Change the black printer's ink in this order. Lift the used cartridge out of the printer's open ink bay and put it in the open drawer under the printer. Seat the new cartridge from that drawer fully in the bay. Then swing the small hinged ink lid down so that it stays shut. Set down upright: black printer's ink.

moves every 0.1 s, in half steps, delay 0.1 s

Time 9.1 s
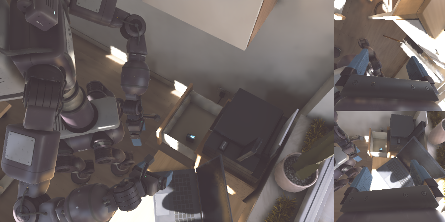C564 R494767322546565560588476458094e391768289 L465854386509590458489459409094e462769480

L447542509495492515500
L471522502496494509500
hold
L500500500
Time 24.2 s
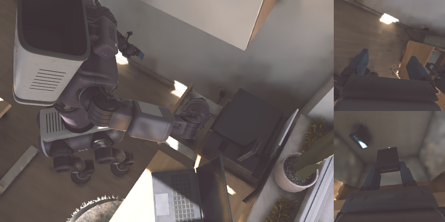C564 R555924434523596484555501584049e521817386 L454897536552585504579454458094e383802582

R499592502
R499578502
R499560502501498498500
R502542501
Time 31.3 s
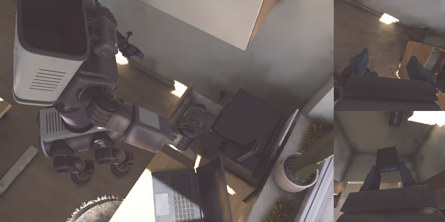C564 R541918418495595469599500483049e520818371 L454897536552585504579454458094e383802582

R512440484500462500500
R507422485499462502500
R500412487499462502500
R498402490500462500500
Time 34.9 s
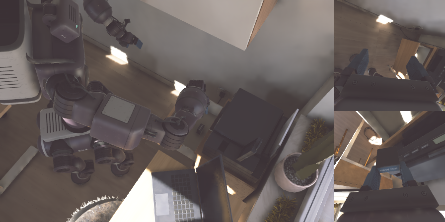C564 R542846412515595473587501550049e507762353 L454870536551586504579455458094e375779578

R508478455502472501500
R516476441502466501500
R533476429500462500500
R549480423500462500500
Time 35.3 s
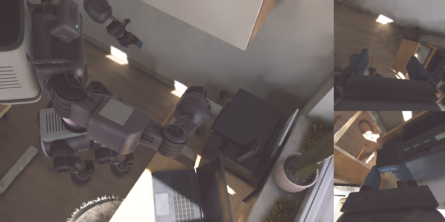C564 R545842400521595477573500568049e505755342 L454870536552586504579455458094e375779578

R567486423500468500500
R581494425500476500500
R588504428500480500500 L502500501
R588510433500484500500
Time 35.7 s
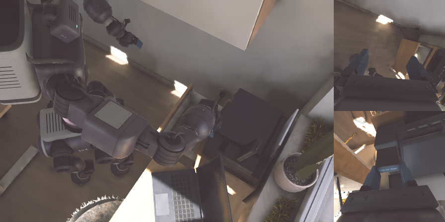C564 R561841385524595482558501581049e502752336 L454870536552586504579455458094e375779578

R573522448501490498500
R554532465
R528528482
hold
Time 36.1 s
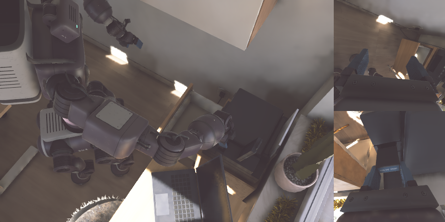C564 R573846376525595483555500584049e503757338 L454870536551586504579455458094e375779578

hold
hold
hold
hold
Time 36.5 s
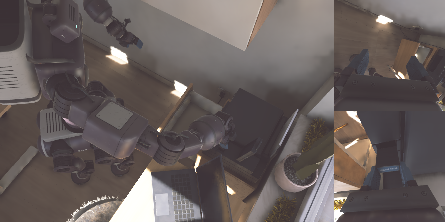C564 R573846376526595483555500584049e503757338 L454870536552586504579455458094e375779578

R501508498499498502500
R503518495
R503530495
R501534498
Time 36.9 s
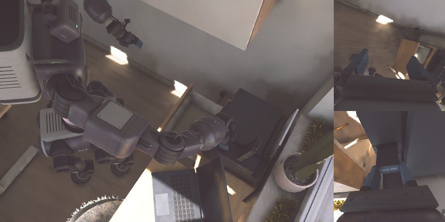C564 R573849375525595483554501584049e503759340 L454870536552586504579455458094e375779578

R499536502
R500536500
R500540500
R500540500
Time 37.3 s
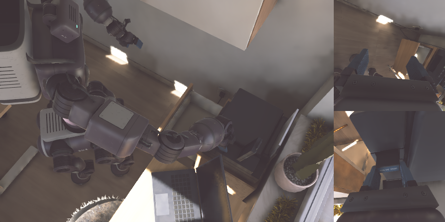C564 R573857375525595483554501584049e502765343 L454870536552586504579455458094e375779578

R500532500
R500524500
R500514500
hold
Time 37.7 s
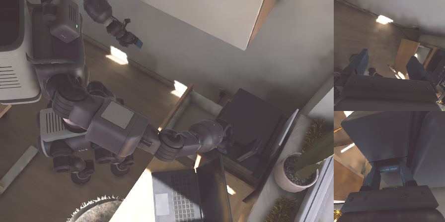C564 R573862375526595483554500584049e502768345 L454870536552585504579454458094e375779578

R499508502500500500500
hold
hold
R500508500500500500513
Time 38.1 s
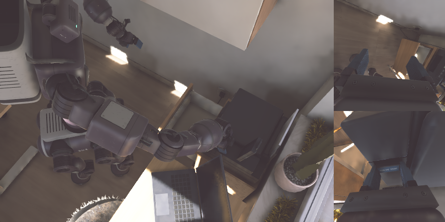C564 R573862375526595483554500584049e502768345 L454870536552586504579455458094e375779578

hold
hold
hold
hold
hold
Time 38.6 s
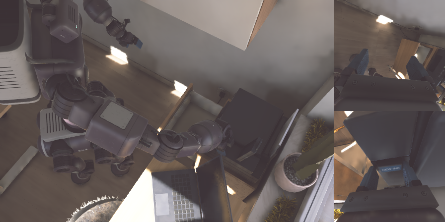C564 R573862374526595483554501584060e502768344 L454870536552586504579454458094e375779578

R502506510
R502490510
R502470510
R501442512
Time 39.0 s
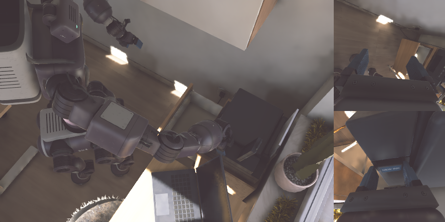C564 R573859376526595483554500584062e502766343 L454870536552586504579455458094e375779578

R494428504
R495436502
R495456502
R497478503
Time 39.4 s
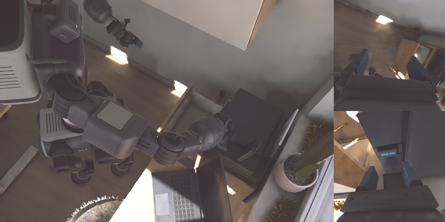C564 R572847376526595483554500584062e502757338 L454870536552586504579455458094e375779578

hold
R500500500
L500500500
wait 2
R512476492501500498460
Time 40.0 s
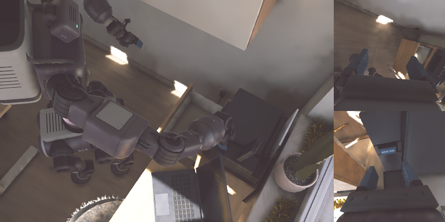C564 R572845376526595483554500584062e502757338 L454870536552586504579454458094e375779578

R526448486503498495460
R541418479503498488460
R546406477504498486500
R551398475504500486460e497444479
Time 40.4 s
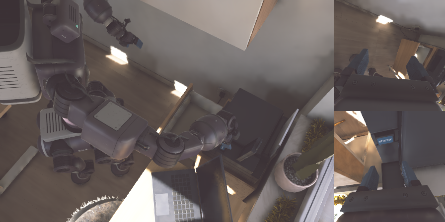C564 R577834373531594485553496585044e502749333 L454870536552586504579454458094e375779578

R554398474504500486463
R556402469504498486500
R563410463503498488500
R576434454502500492500
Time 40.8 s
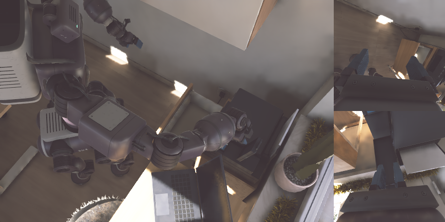C564 R589813367540591488552488585022e501740331 L454870536552586504579454458094e375779578

R590462449501500494500
R584496451
R573518457
R545542470
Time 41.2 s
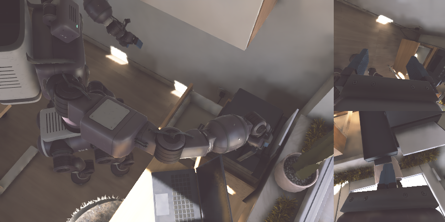C564 R605806357543590489551486585000e506745341 L454870536552586504579455458094e375779578

R519560487
R488552508
R463524523
R445500534500500500500
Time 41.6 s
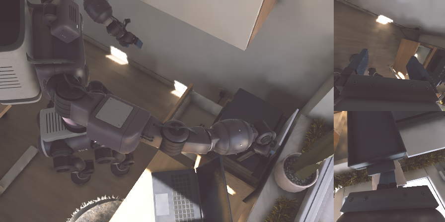C564 R608816356543589489551486585000e506749342 L454870536552586504579455458094e375779578

R432496543501500503500
R422506550502500505500
R418512553502500505500
R417524552502500505500
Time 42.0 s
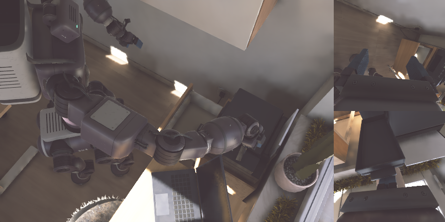C564 R594816365542590489551486585000e502743332 L454870536552586504579455458094e375779578

R419534551502500505500
R423550548501500507500
R431558545501500507500
R438570539502500505500
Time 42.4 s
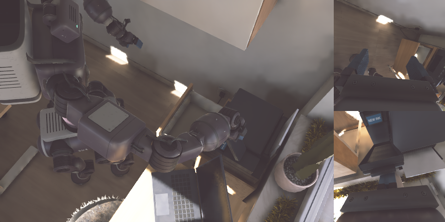C564 R577823375539592490552487585000e500745329 L454870536552586504579455458094e375779578

R445576534502500505500e503532512
R453584529502500505500
R464586525502500505500
R475580517
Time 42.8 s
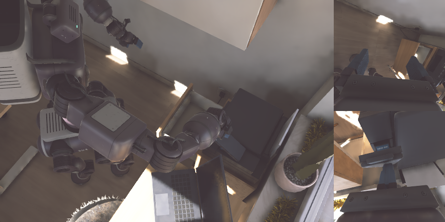C564 R567840382536593491552488584000e501753333 L454870536552586504579455458094e375779578

R485564509501500503500
R492550503501500503500
R495542502
R497538501499500502500
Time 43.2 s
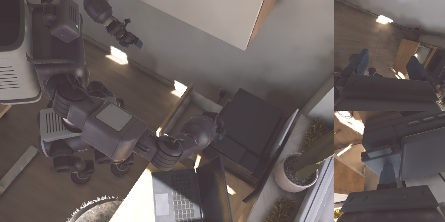C564 R564853384534594491553489584000e501760336 L454870536552586504579454458094e375779578

R497534501
R497532501501500503500
hold
hold
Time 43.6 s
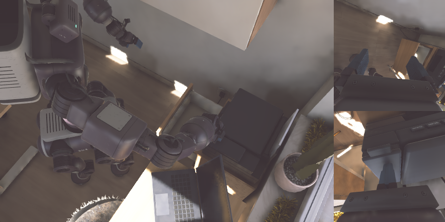C564 R564856384533594492553489584000e501762337 L454870536552585504579454458094e375779577

hold
R500528500
R500532500
R500534500
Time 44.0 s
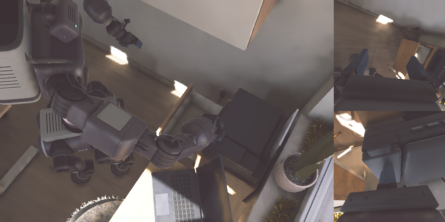C564 R564856384532594492553489584000e501762337 L454870536552586504579454458094e375779577

hold
hold
R500508500
R497480501498500499540
R490440507498500499540
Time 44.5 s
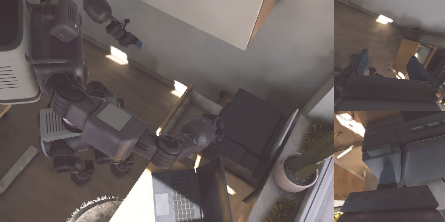C564 R564856384532595492553490584000e501761336 L454870536551586504579455458094e375779578

R478404514499500497540
R456404528501500498540
R439430538500500500540e496450480
R440448539500500500540
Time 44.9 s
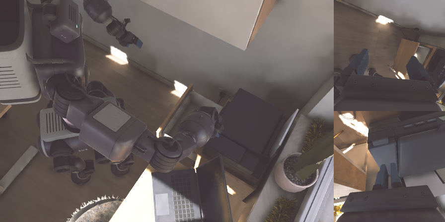C564 R557839388533594492553489584025e500750330 L454870536552585504579454458094e375779578

R453458531500500500540
R473480516499500502540
R493494506499500502533
hold
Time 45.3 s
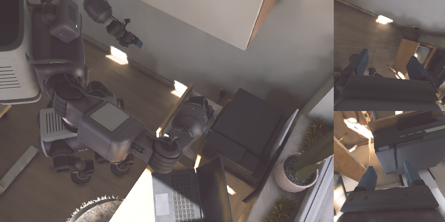C564 R549832393533594491553490584082e500747330 L454870536552585504579454458094e375779578

hold
hold
hold
hold
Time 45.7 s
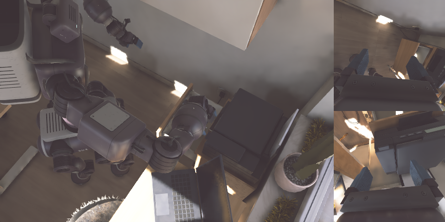C564 R549832393533594491553490584094e500747330 L454870536552586504579454458094e375779578

hold
hold
hold
hold
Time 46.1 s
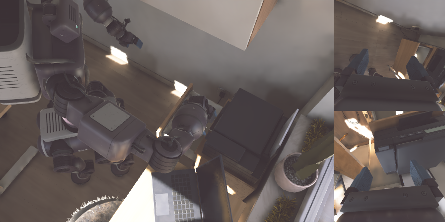C564 R549832393532594491553490584094e500747330 L454870536552586504579454458094e375779578

hold
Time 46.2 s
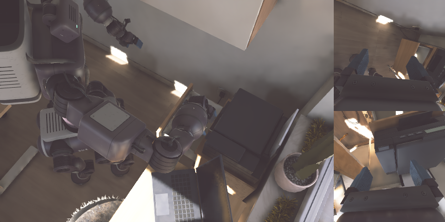C564 R549832393532594491553490584094e500747330 L454870536552586504579454458094e375779578

hold
hold
hold
hold
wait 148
done
